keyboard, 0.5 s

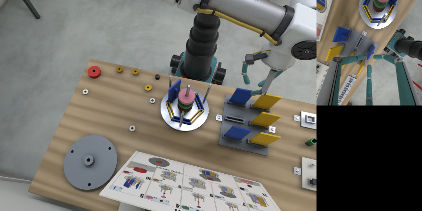R 284 592 330, 0 100 0, 25 0 97, 32, tips 0 -22 200, 19 11 199, -19 11 199. Camera 738, -3 91 41, 100 3 0

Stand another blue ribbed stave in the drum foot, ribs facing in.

> a2 f19 w1 x1
